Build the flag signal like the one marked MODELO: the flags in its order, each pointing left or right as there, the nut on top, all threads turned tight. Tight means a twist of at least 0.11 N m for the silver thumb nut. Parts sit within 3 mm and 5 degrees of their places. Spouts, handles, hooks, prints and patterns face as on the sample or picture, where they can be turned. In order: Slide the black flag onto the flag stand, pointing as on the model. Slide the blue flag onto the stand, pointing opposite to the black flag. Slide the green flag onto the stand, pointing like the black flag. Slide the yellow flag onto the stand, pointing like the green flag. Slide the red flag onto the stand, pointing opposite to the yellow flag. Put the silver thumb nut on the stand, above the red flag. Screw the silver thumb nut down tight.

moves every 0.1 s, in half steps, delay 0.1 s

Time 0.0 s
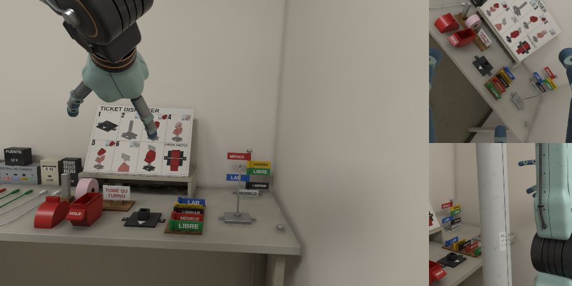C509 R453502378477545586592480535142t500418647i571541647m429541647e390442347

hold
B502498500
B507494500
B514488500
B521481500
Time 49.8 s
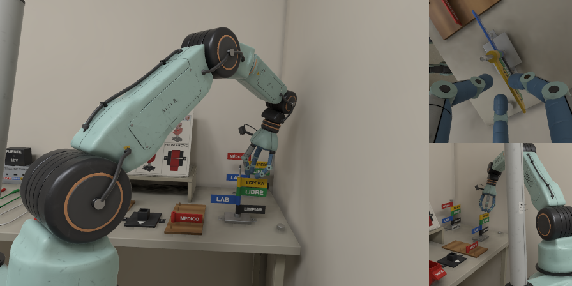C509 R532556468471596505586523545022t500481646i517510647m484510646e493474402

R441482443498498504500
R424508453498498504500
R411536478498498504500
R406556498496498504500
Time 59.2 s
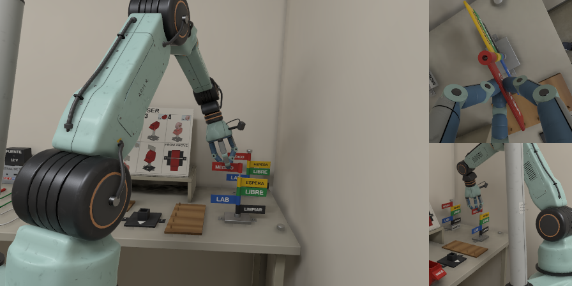C509 R511553472533594494417526450000t500493645i509505647m495502645e468459399

R500510498t500505498i492495496m507496496
Rt500499500i501500500m499500500
R500500500t500497500i503501500m497501500
Rt500495499i504502499m496502499
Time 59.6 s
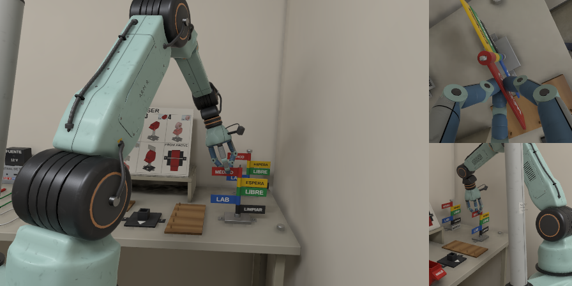C509 R511556472534594495418527450002t500492646i510506647m494502646e468460400

Rt500494500i505503499m493505500
Rt500494501
Ri502501500m495504501
R500498500t500496501i502501500m496503501
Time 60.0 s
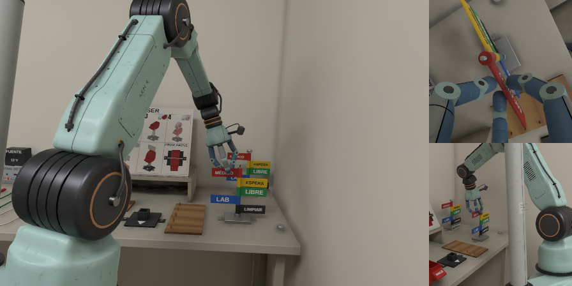C509 R511556472534594495417527450014t500485645i515509646m488506646e468460400

R500484500i501500500
R500468500t500493500i505503500m494504500
R500456498t500491500i507504500m492505500
R502454496502502500500
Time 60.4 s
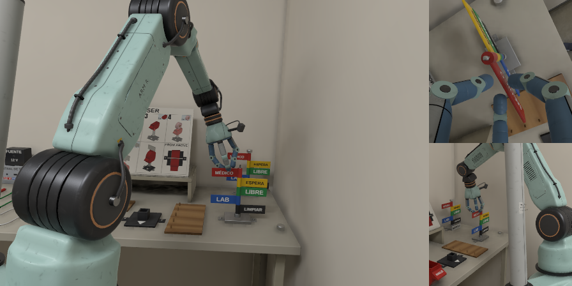C509 R511553472534594495417527450023t500481646i517510646m483509646e467459399

R513466481506512502500
R526482463510526504500
R544500448514542507500
R555512441518554509500
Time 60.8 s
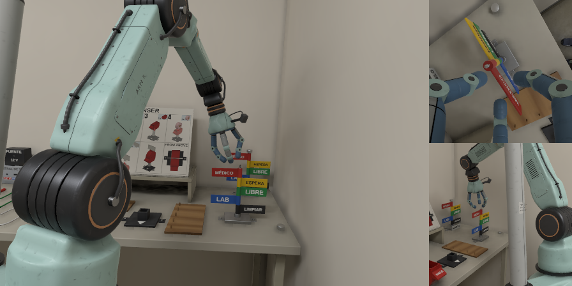C509 R514545468532595496413528460037t500473646i523513646m477513646e467455393

R565522443518560509500
R572530447518564509500
R576542458516564509500
R579550470514564509500
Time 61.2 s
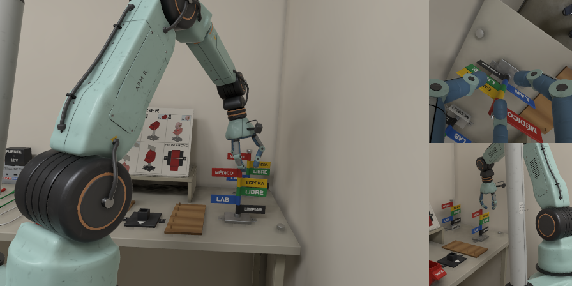C509 R527550455524597497403524505038t500473646i523513646m477513646e472454388

R579562484514564509500
R578574496514566509500
R571586511510562510500
R559592519508554510500
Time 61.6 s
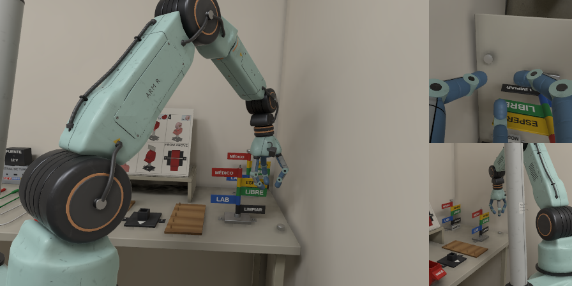C509 R544563451515599499416513553038t500473646i523513646m477513646e484462394

R541590520506538506500
R525578517504522502500
R513558511502510500500
R504540504
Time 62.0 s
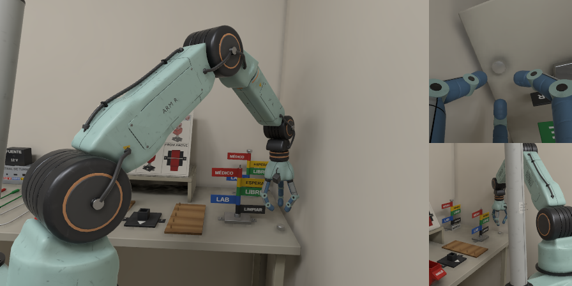C509 R554582455509600499436506576038t500473646i523513646m477513646e496476402

R500520502
hold
hold
hold
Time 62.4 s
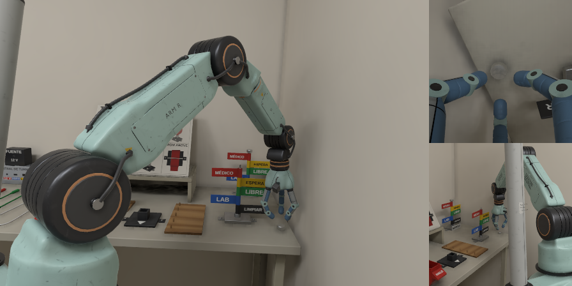C509 R554588456509600500437506577038t500473646i523513646m477513646e497479404

hold
R502502498500504500500
R502504496502510500500
R504508496502514500500
R504512494502518500500
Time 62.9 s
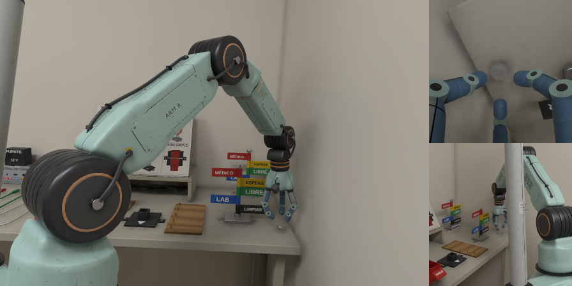C509 R555588456509600500440506580038t500473646i523513646m477513646e497479403

R504516494502518500500
R504518496502514500500
R502522498500508500500
R500526500500504500500
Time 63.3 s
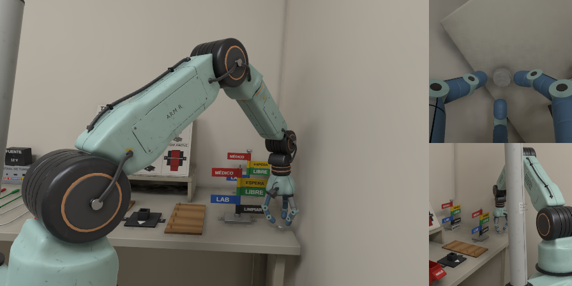C509 R556592455509600500450504586038t500473646i523513646m477513646e499480404

R500524500
R500520500t500504500i496498500m504498500
R500512500
Rt500504500i496498500m504498500
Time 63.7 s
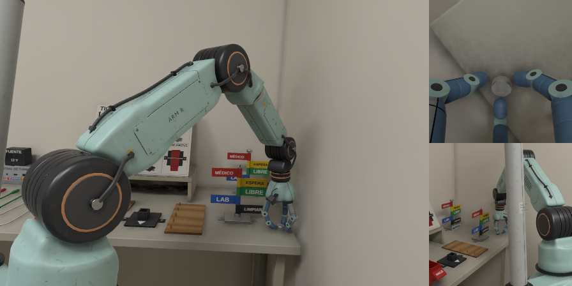C509 R556597454509600500451505587034t500475646i522513647m478513647e500483405

Rt500504500i496498500m504498500
Rt500504500i496498500m504498500
Rt500504500i496497500m504498500
Rt500504500i496497500m504497500
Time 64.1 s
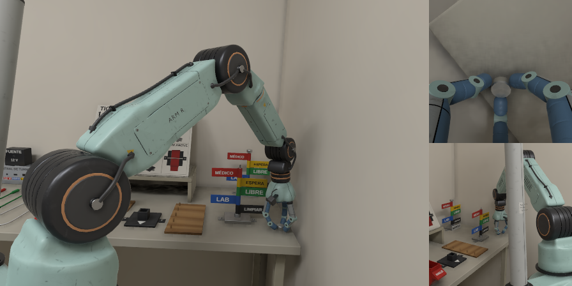C509 R556597455509600500451504587024t500480646i517510647m482510647e500483405

Rt500501500i499499500m501499500
Rt500506497i492495495m508495495
Rt500512494i484491491m516491491
R500498500t500516492i480489488m520489488
R500482500
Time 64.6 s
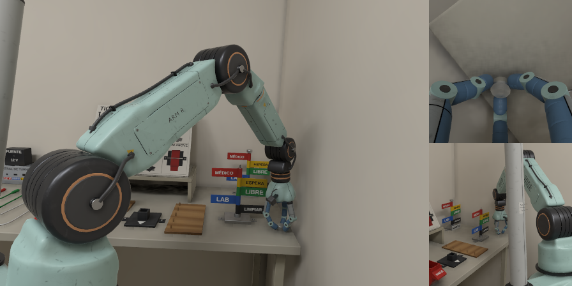C509 R556597455509600500451504587020t500482646i516509646m484508646e500483405

R500464500500498500500t500514493
R498438496498492500500
R494416494498482502500
R484402495496462502500
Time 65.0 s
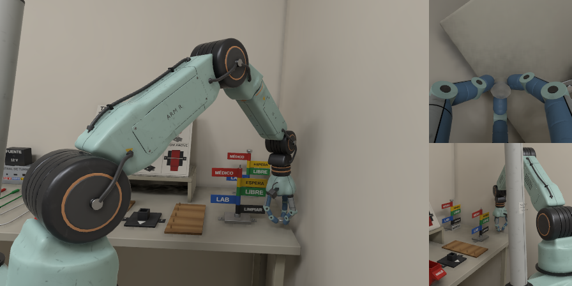C509 R555589454509600500449505586019t500483646i515509646m485508646e498479403

R476398497496442504500
R466404506494432504500
R461414512494430504500
R457426518496430504500
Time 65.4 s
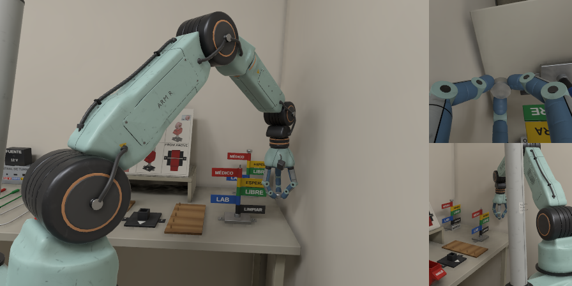C509 R550568454507600500420506559019t500483646i515509646m485508646e491468397

R451434526496430504500
R447442532496430504500
R444450537496430504500
R440462539498430504500i481488488m519491489
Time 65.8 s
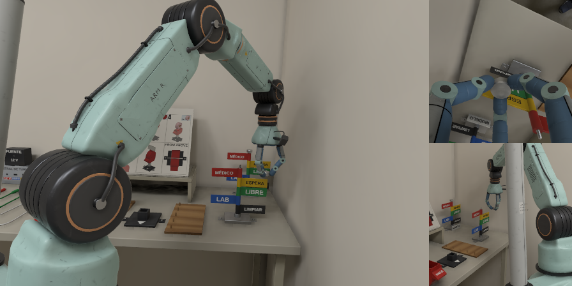C509 R540553459504600500401504510019t500483646i515509646m485508646e484463395

R438472539498430504500
R442480537500436504500
R449488532500444504500
R459498524500460504500
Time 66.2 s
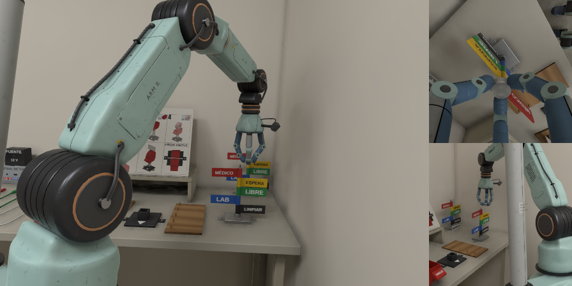C509 R526546468502600500408502460019t500483646i516509646m485509646e479462397

R471504515500476502500
R484504509500488502500
hold
R500500500
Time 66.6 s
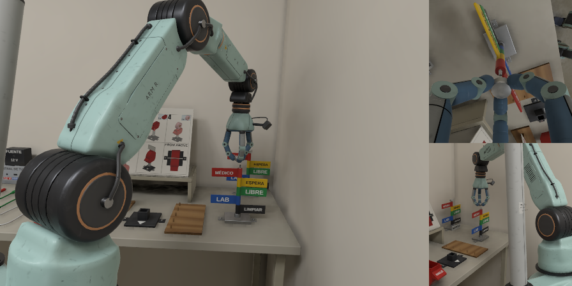C509 R520546472500600500419500441019t500483646i516509646m485509646e478462398

hold
hold
R504502498
R508504498
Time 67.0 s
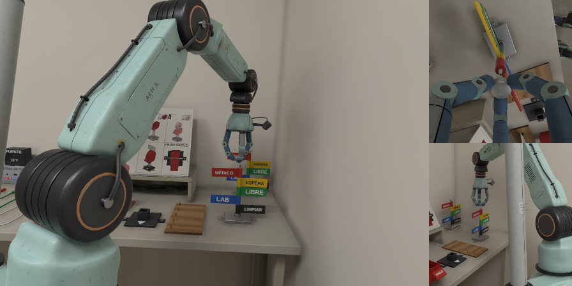C509 R520546472500600500419500441019t500483646i516509646m485509646e478462398

R510506498
R508506498i480489488m518491490
R506506498
R504508498
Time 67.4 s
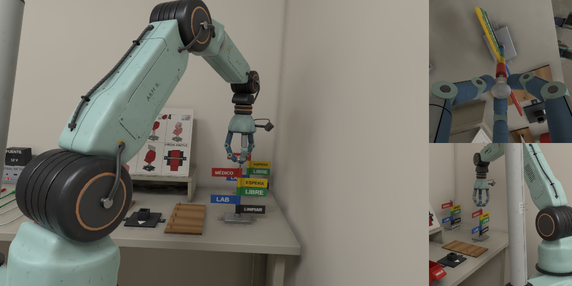C509 R521547471500600500419500441019t500483646i516509646m485509646e478463399

R502508500
R500508500
R500508500
R500508500
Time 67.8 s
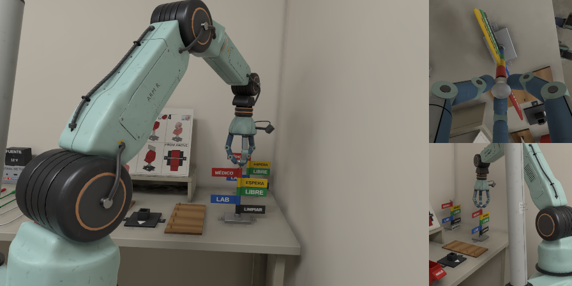C509 R522549471500600500419500441019t500483646i516509646m485509646e479463399

R500508500
R500508500
R500506500
R500500500
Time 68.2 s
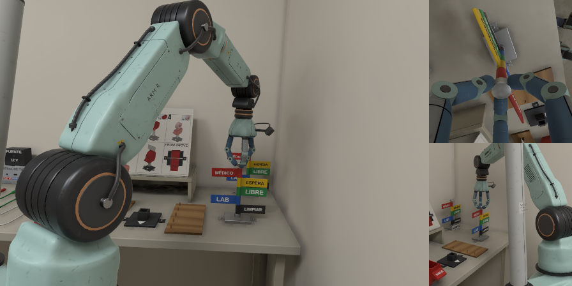C509 R522550471500600500419500441019t500483645i516509646m485509646e479463399

hold
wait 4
R500500500500526500500
R500500500500556500500
R500500500500580500500
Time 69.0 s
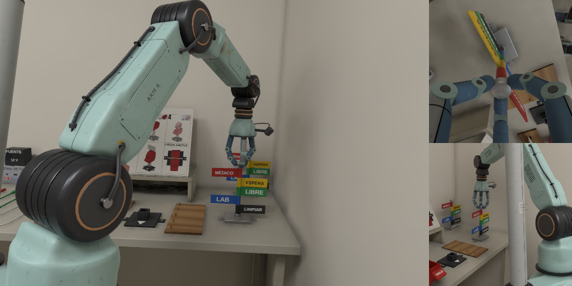C509 R522550471500600500412500452019t500483645i516509646m485509646e479463399

R500500500498596500500i479490488m518491490
R500500500498604500500
R500500500500606500500
R500500500500606500500
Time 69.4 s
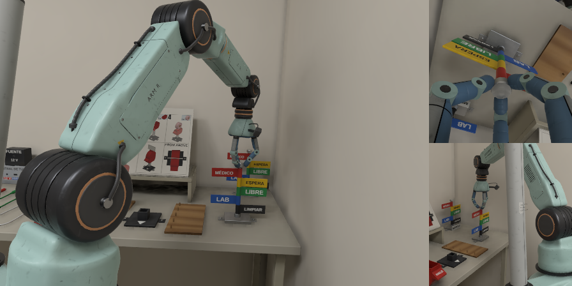C509 R522550471500600500402500522019t500483645i516509646m485509646e479463399

R500500500500604500500
R500500500500606500500
R500500500500604502500
R500500500500606502500
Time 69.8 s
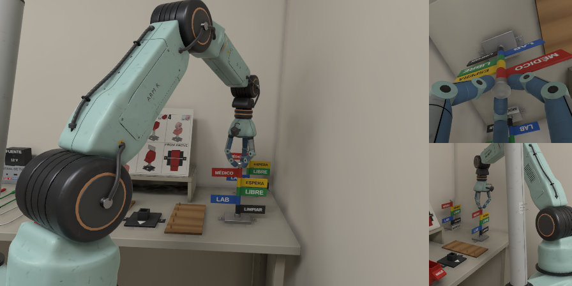C509 R522550471500600500447500585019t500483645i516509646m485509646e479463399

R500500502498604500500
R498500502498604500500
R500500500500604500500
R500500500500604500500
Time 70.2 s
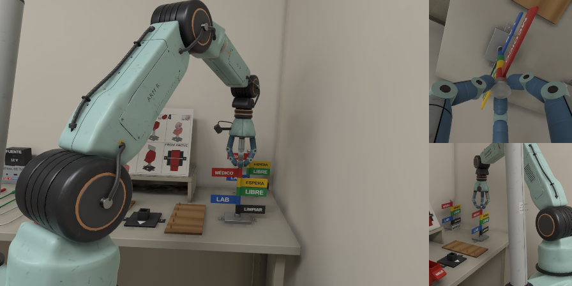C509 R522550470500600500522500598019t500483645i516509646m485509646e479463399

R500500502500606500500
R500500502500606500500
R500500502500606500500
R500500502500606500500
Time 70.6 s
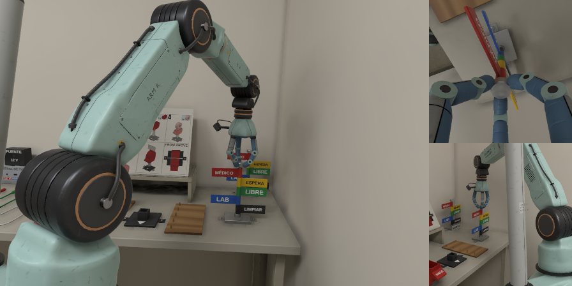C509 R522550470500600500585500553019t500483645i516509646m485509646e479463399

R500500502500606500500
R500500500500604500500
R500500500500604500500
R502500500500604500500t501513494i479489487m518492491
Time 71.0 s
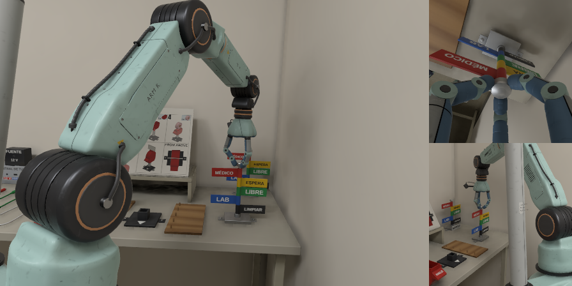C509 R522550471500600500597500477019t500483645i515509646m485509646e479463399

R502500500500606500500
R500500500500604500500
R500500500500604500500
R500500500500604500500
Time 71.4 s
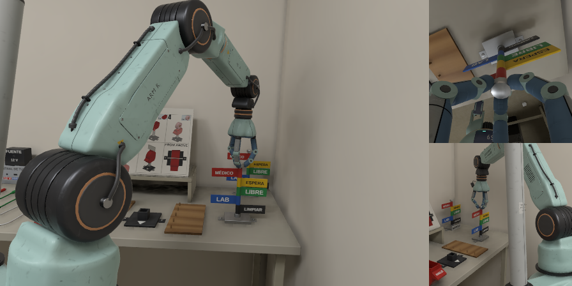C509 R522550471500600500552500415019t500483646i516509646m485509646e479463399

R500500500500602500500
R500500500500590500500
R500500500500568500500t501510495i484492491m514494493
R500500500500538500500t500503498i494497497m505498498
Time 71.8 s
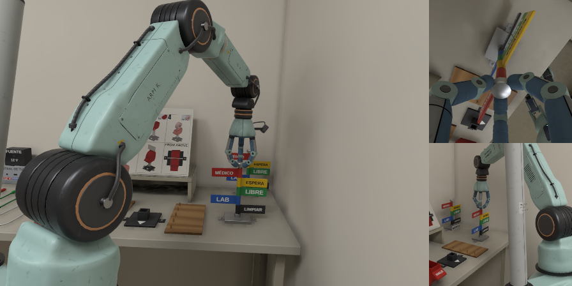C509 R522550471500600500485500401019t500483646i516509646m485509646e479463399

Rt500499500i501500500m499500500
Rt500497500i502502500m497502500
Rt500496500i503502500m496502500
hold
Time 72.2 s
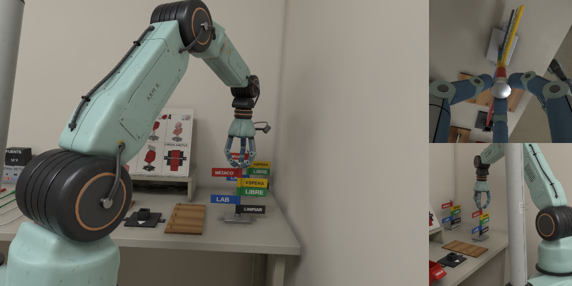C509 R522550471500600501474500403024t500480646i518510646m483510646e479463399

Ri502501500
Rt500499500i502501500m498501500
Rt500499501
Rt500498501i501501500
R500500500500496500500m499501501
R500500500500474500500
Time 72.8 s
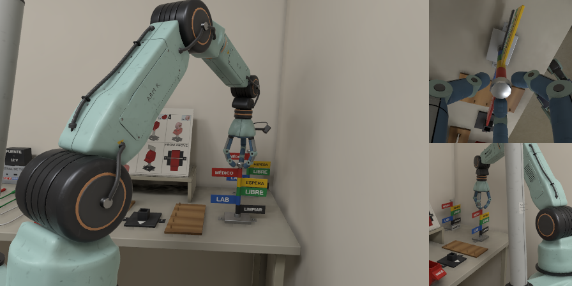C509 R522550471500600500474500403031t500477646i521512646m480512646e479463399

R500500500500446500500
R500500500500420498500
R500500500500402498500
R500500500500394500500
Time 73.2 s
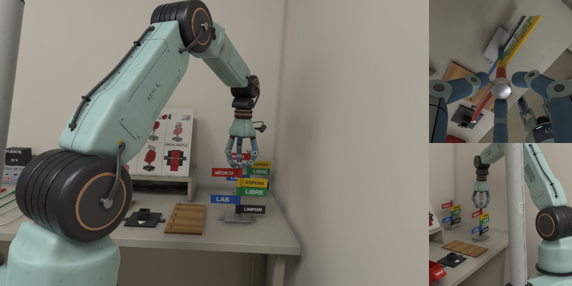C509 R522550471500600500511500401032t500476647i521512646m479512647e479463399

R502500500500392500500
R502500500500394500500
R500500500500392500500
R500500500500392500500
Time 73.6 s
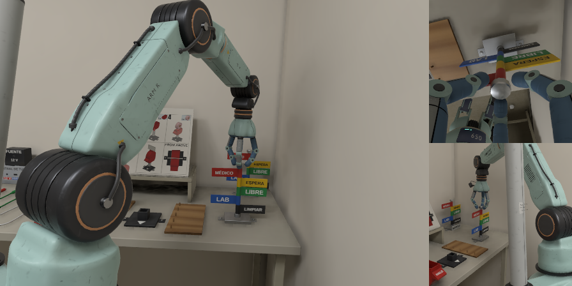C509 R522550471500600500579500439032t500476647i521512646m479513647e479463399

R500500500500394500500
R500500500500392500500
R500500500500392500500
R500500500500392500500
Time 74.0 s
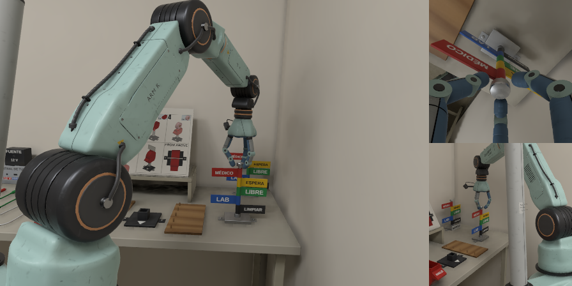C509 R522550471500600500599500514032t500476647i521512646m479513647e479463399

R500500500500394500500
R500500500500394500500
R500500500500394500500
R500500500500392500500
